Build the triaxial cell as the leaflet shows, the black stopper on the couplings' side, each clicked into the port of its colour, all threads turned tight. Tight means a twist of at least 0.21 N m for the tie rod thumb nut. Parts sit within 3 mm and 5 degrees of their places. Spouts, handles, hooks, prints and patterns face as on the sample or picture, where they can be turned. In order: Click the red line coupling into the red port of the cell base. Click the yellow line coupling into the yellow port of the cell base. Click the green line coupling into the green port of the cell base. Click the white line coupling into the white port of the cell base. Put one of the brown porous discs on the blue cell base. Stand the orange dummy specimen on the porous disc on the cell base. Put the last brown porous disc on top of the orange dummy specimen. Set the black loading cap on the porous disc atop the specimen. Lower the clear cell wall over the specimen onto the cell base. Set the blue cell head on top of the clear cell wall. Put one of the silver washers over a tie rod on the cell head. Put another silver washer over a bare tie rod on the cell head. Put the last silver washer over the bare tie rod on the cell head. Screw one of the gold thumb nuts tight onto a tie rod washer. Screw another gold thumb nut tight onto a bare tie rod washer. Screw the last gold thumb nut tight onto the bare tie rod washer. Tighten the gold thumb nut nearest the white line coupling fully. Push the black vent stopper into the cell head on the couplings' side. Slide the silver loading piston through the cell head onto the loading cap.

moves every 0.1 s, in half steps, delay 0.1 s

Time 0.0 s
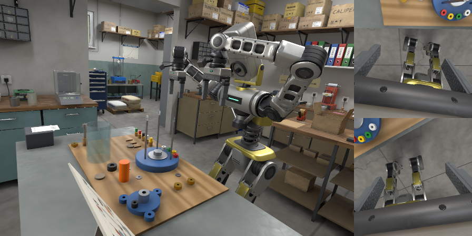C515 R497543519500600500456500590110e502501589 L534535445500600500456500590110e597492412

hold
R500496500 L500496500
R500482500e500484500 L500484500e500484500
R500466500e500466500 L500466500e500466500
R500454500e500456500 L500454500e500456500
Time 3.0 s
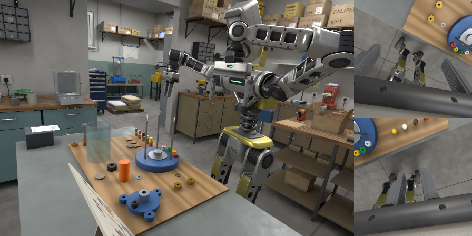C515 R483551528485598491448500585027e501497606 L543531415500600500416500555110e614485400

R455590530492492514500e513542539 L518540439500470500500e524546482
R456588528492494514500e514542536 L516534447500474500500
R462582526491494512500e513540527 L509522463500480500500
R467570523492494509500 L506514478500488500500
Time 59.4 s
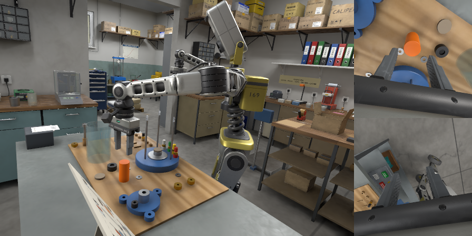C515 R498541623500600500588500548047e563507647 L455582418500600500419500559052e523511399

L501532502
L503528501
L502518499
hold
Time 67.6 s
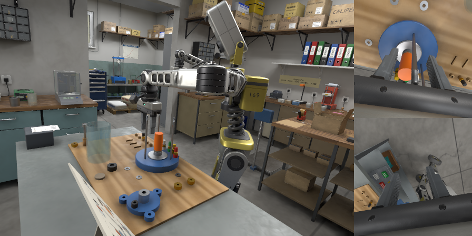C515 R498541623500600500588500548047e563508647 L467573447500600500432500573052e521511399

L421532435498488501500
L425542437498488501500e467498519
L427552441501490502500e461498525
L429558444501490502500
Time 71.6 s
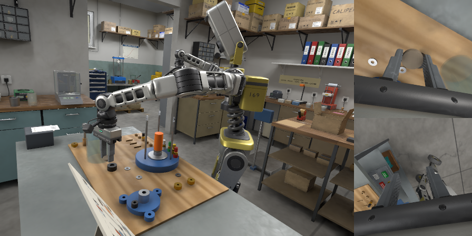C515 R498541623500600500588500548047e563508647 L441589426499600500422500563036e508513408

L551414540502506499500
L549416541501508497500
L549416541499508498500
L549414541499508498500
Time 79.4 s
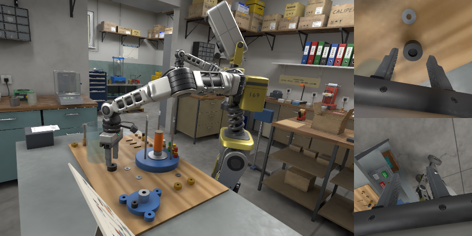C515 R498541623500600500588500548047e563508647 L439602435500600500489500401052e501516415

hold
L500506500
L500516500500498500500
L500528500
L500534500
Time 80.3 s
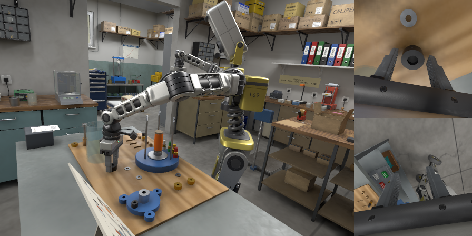C515 R498541623500600500588500548047e563508647 L440610435500600500489500401052e500520417

L500500500500500500460
L500500500500500500460
L500500500500500500460
L500500500500500500490
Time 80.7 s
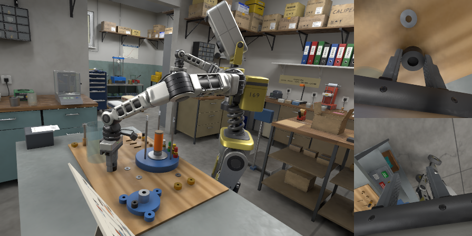C515 R498541623500600500588500548047e563508647 L440610435500600500489500401036e500520417

L500500500500500500490
L500500500500500500490
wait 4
L500490500
L500476500
L500452500500502500500
L504434502500506500500
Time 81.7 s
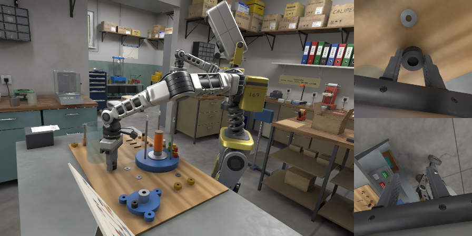C515 R498541623500600500588500548047e563508647 L440606435500600500489500401036e501517415

L508418507500516500500
L517414509500526500500e525458479
L523422512500532500500e525466479
L524436514499536498500e524476482
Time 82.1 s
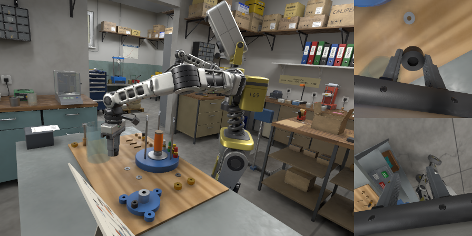C515 R498541623500600500588500548047e563508647 L442589437499600500475500403036e506510410

L524446514499538498500
L523450512500538500500
L524450514500538500500
L524452514500538500500
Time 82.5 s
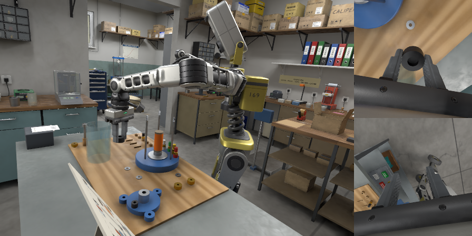C515 R498541623500600500588500548047e563508647 L447577439500600500449500414036e511507407

L524454514502536499500
L524454514501536497500
L524454514499538498500
L524456514500538500500
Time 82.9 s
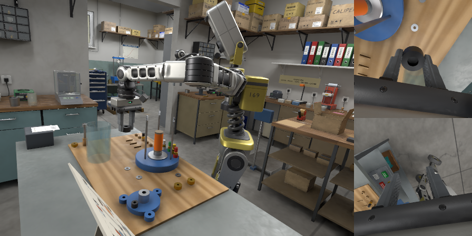C515 R498541623500600500588500548047e563508647 L452567442500600500427500431036e514505405

L524458514500538500500
L524458514500538500500
L524460514500538500500
L524462514500536500500
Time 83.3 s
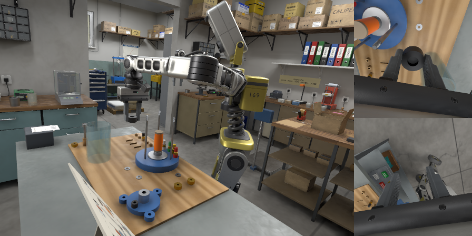C515 R498541623500600500588500548047e563508647 L458558445499600500411499455036e517504403

L526466513499536498500
L524472514499538498500e506488499
L524484514502538499500
L524494514502538499500
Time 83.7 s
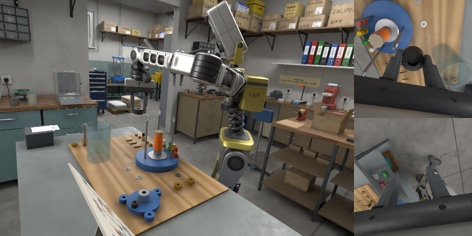C515 R498541623500600500588500548047e563507647 L463551448500600500402500482036e519502402

L523500512500536500500
L524500514500536500500
L524498514500538500500
L524496514500538500500
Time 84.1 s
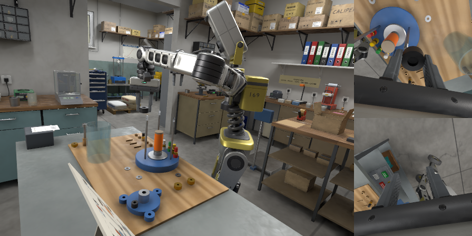C515 R498541623500600500588500548047e563508647 L468551451500600500400500509036e520504401

L524496514500538500500
L524498514499538498500
L524508514499536498500
L524518514502536499500
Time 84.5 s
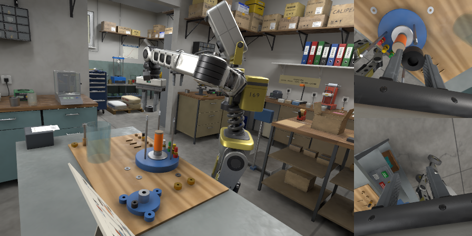C515 R498541623500600500588500548047e563508647 L473550454500600500407500537036e521504401

L524528514502538499500
L524534514500538500500
L524540514500538500500
L524544514500536500500e508506493
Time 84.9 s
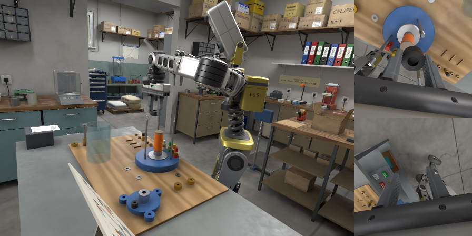C515 R498541623500600500588500548047e563508647 L479557457500600500421500562036e522507400

L520550511500532500500
L517552509500526500500
L510544506500514500500
L504530502
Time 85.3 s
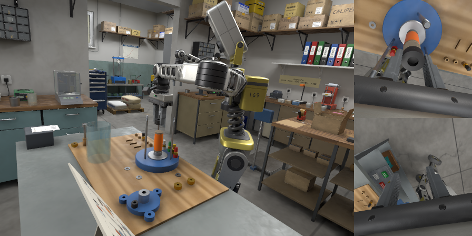C515 R498541623500600500588500548047e563508647 L483567459500600500437500577036e522509399

L500514500
L500504500502500499500
hold
L502500499500500500500
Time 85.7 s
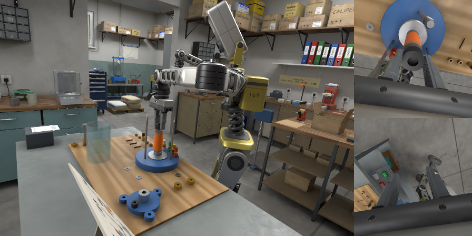C515 R498541623500600500588500548047e563508647 L483570460500600500437500578036e522509399

hold
L500500500
L499506498
L499514498
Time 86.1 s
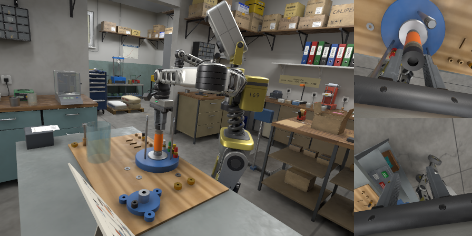C515 R498541623500600500588500548047e563508647 L483570459500600500437500578036e522509399

L500516500
L500512500
L500506500
hold
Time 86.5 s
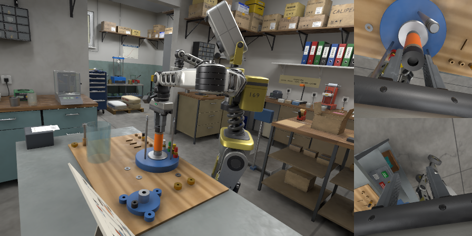C515 R498541623500600500588500548047e563508647 L483573459500600500437500578036e522510399

hold
L500502500500502500511
hold
hold
hold
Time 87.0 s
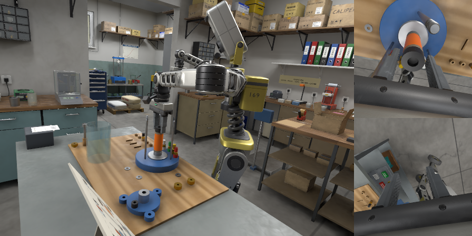C515 R498541623500600500588500548047e563508647 L483573459500600500438500578047e522510399

L500494500
L500484500
L497464499
L493444500
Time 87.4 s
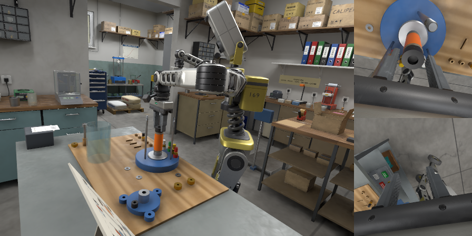C515 R498541623500600500588500548047e563508647 L483570459500600500438500578047e522509399

L477434500500498500540
L458436499500500500540e479468516
L446444499500500500540
L446454499498500501523
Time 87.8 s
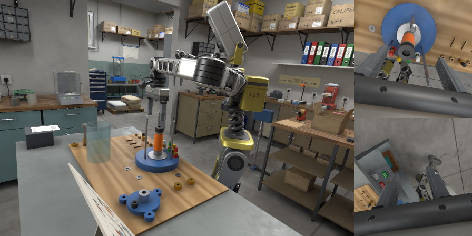C515 R498541623500600500588500548047e563507647 L475556459500600500438500578102e519504402

L446468499
L442484496500500500500
L435498496
L425504494
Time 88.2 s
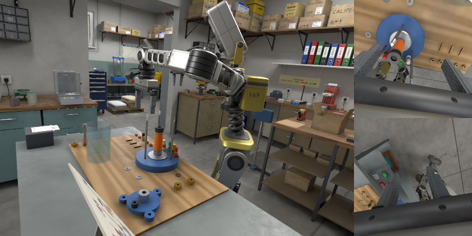C515 R498541623500600500588500548047e563507647 L463552458500600500437500578110e513501407

L415510496
L407518496
L403524496e449496552
L400526495e447500560
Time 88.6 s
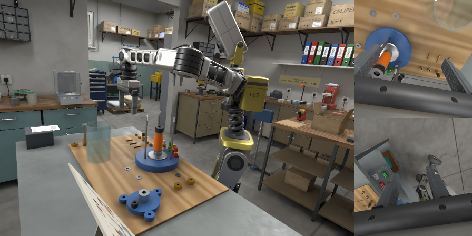C515 R498541623500600500588500548047e563507647 L443555457501600500438500578110e502500417

L400526495e445508569
L402524494
L416526495
L438532496
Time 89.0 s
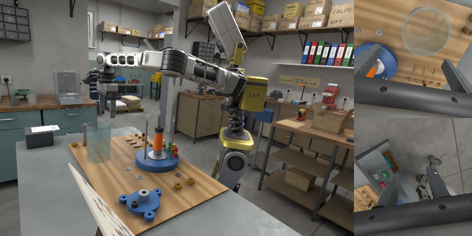C515 R498541623500600500588500548047e563508647 L423560456501600500438500578110e491503432

L461534497
L483530498
L496522500
L500510500
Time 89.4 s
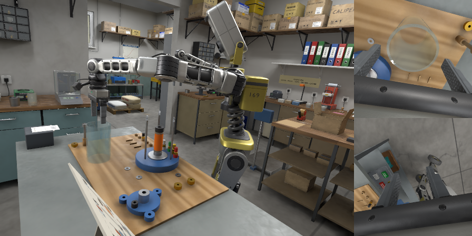C515 R498541623500600500588500548047e563508647 L418567456500600500438500578110e488507438

hold
hold
L500510500
L500524500
L500540500
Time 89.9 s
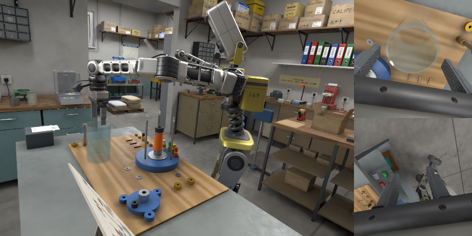C515 R498541623500600500588500548047e563508647 L418568456500600500438500578110e488508438

L499546498
L499538498
L500526500
L501512502
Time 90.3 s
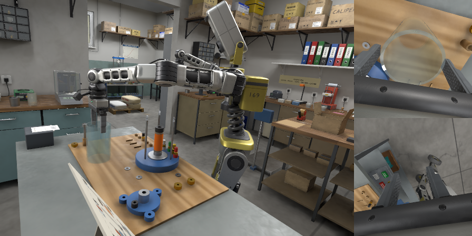C515 R498541623500600500588500548047e563508647 L418577456500600500437500578110e487512438

hold
hold
L499500498500500500483
hold
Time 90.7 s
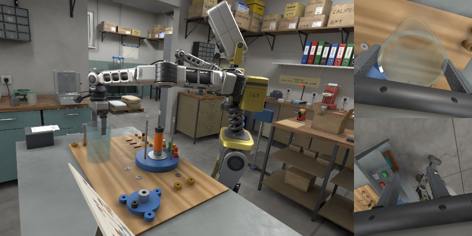C515 R498541623500600500588500548047e563508647 L418578456500600500438500578110e487512438

hold
hold
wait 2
L501488502
L503474501
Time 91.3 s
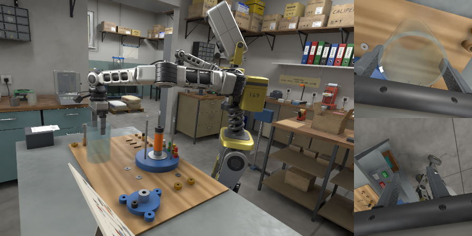C515 R498541623500600500588500548047e563508647 L418577456500600500438500578100e487512438

L512452500
L526432501
L545416502
L559410503
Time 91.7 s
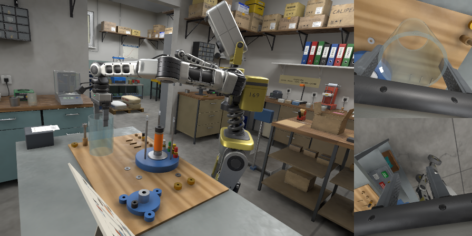C515 R498541623500600500588500548047e563508647 L423564456500600500438500578100e491505431

L566408503e544450447
L567408505e545456454
L569406504e543464459
L569408504e540468465
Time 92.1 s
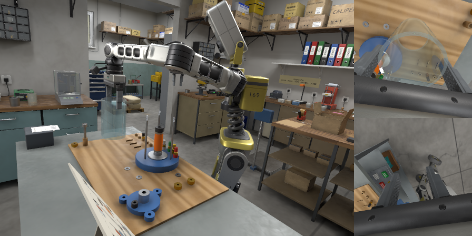C515 R498541623500600500588500548047e563508647 L438545457500600500438500578100e500496421

L567406505e538466474
L566408503
L562416504
L558428504
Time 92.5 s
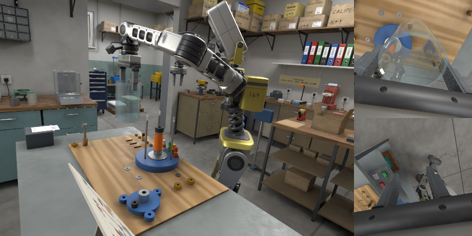C515 R498541623500600500588500548047e563508647 L452526458500600500438500578100e508490415

L550448503
L549470504
L563486505
L581494504
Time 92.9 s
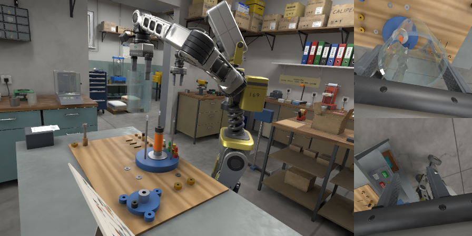C515 R498541623500600500588500548047e563508647 L464519458500600500438500578100e513489411

L583492503e538506469
L575490503
L556502505
L537522504
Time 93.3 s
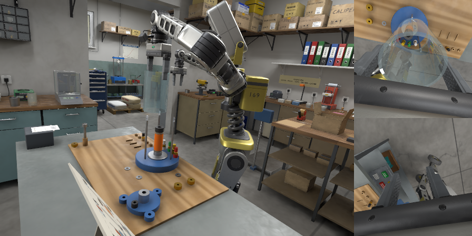C515 R498541623500600500588500548047e563507647 L480518459500600500438500578100e519491406

L522552501
L512578500
L504598500
L502608499
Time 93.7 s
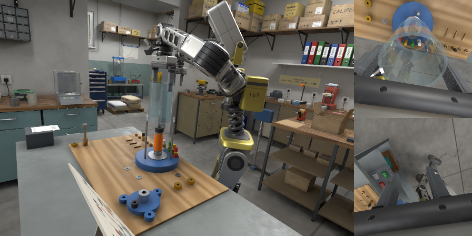C515 R498541623500600500588500548047e563508647 L483534459500600500438500578100e522498402

L502610499e509534488
L500608500e507526492
L500596500
L500582500
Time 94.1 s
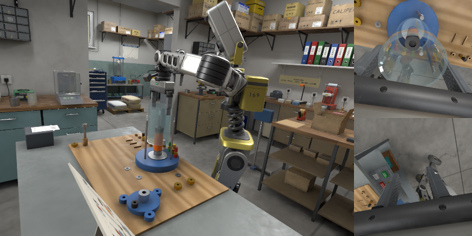C515 R498541623500600500588500548047e563507647 L483557459500600500438500578100e523505399

L500556500
L503532501
L503514501
hold
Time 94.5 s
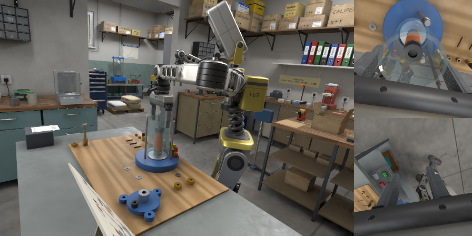C515 R498541623500600500588500548047e563507647 L483566459500600500438500578100e523508399

hold
hold
L498502501
L497508499
L499512498
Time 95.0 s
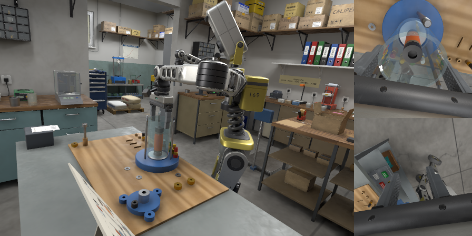C515 R498541623500600500588500548047e563507647 L483567459500600500438500578100e523508399

L500512500
L501510502
L500510500
hold
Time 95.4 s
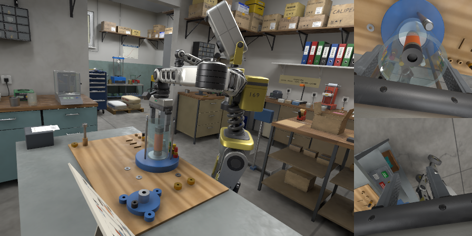C515 R498541623500600500588500548047e563507647 L483570459500600500438500578100e522509399

hold
hold
L500500500500500500510
hold
hold
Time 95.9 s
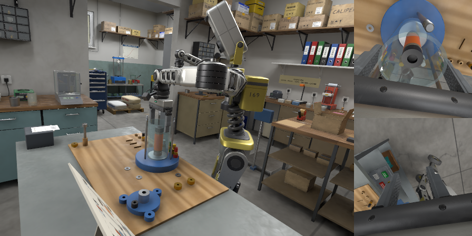C515 R498541623500600500588500548047e563507647 L483570459500600500438500578110e522509399

hold
L500494500
L502484499
L502462499
L500438500
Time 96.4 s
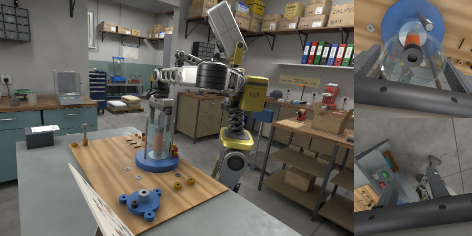C515 R498541623500600500588500548047e563507647 L483568459500600500438500578110e523508399

L498428489500498500500
L499436475500496500500
L498456453500494500460
L497478430500492500460
